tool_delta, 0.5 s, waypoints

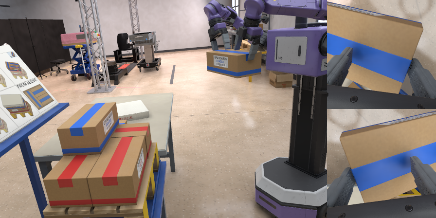R 282 157 1321, 13 94 -33, 34 -35 -87, 94. L 346 157 1157, -13 94 33, 34 35 -87, 94. Base. Camera 565, -3 32 95, 100 9 0

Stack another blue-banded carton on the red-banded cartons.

R499509502495500500500 L499490503505501501500 B595499491
